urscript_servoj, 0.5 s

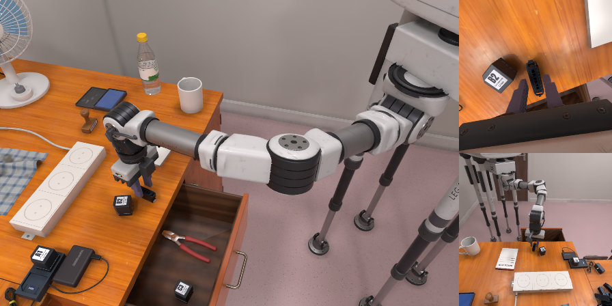R joints -11 100 99 70 77 86 0, 815 -253 792, 0 0 -100, -85 -53 -1, 28. Torso joints 496. Camera 887 336 1486, -34 -61 -72, -87 49 -1
servoj([-0.1895, 1.7535, 1.7236, 1.2262, 1.3524, 1.4937, -0.0061])
rq_move(191)
set_torso([0.496])

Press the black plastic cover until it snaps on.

servoj([-0.1886, 1.7560, 1.7199, 1.2195, 1.3470, 1.4999, 0.0017])
rq_move(255)
